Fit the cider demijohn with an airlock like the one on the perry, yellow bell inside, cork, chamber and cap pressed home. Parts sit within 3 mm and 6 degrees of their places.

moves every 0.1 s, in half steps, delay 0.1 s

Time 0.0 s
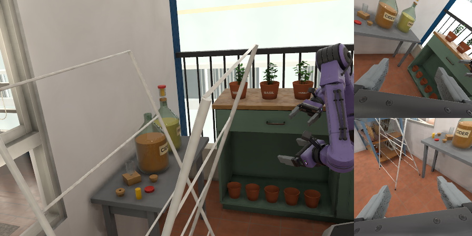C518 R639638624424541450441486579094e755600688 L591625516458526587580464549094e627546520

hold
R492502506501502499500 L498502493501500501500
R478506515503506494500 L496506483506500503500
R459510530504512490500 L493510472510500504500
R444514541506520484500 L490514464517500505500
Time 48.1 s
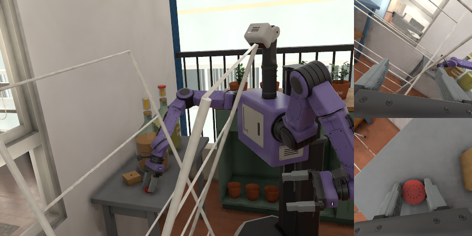C518 R447689574464590474442500581046e500606658 L567629455403513522516462591094e591552478

R502428510500506500500
R504404517500508500500
R504384522500512500500
R504372528500514500500
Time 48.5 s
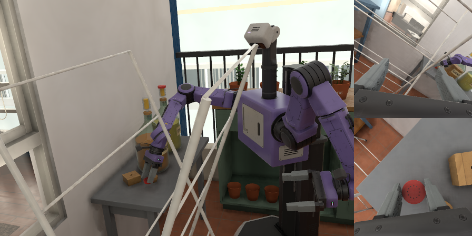C518 R447676576463589475445500583046e502600661 L567629455403513522516461591094e591552478

R504368531500516500500
R503366535501518499500
R505366537501520499500
R503366541501520499500
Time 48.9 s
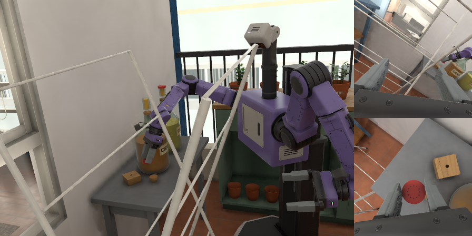C518 R448653582460589479453500588046e506590667 L567629455403513522516462591094e591552478

R505368542501522499500
R502370545500522500500
R501370550500522500500
R503372554500522500500
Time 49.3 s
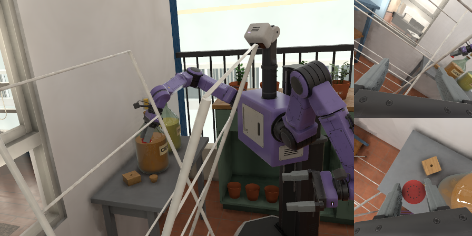C518 R449630589458589484465500594046e512581671 L567629455403513522516462591094e591552478

R501372558501522499500
R502376564501522499500
R501378568501522499500
R500384578500522500500
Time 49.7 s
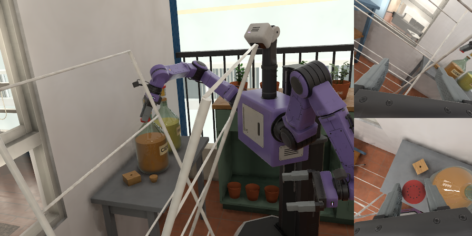C518 R449608600457589489477500597046e519573674 L567629455403513522516462591094e591552478

R500390586500520500500
R496406596500518500500
R495424604501516499500
R494454605501514499500
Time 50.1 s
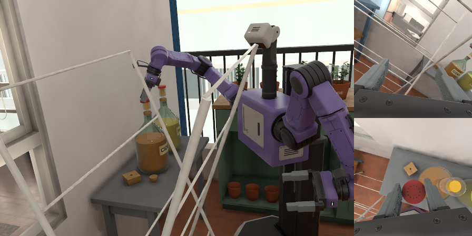C518 R449590615456589494488501599046e526568677 L567629455403513522516462591094e591552478

R492486598501512499500
R493510582
R493524558501506501500
R496522534501504501500
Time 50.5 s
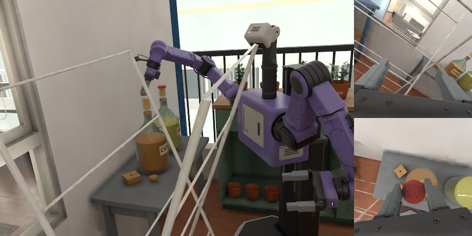C518 R448587631456590497495501600046e530569683 L567629455403513522516462591094e591552478

R498520517
R499512507
hold
hold
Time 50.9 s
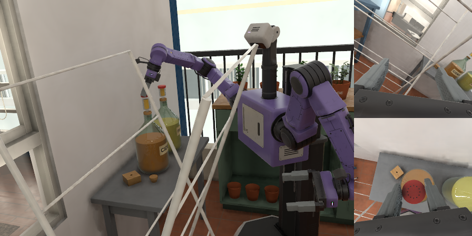C518 R448591634455589498496500600046e531572686 L567629455403513522516462591094e591552478

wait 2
R500502500
R500504500
R501510501
R501514501
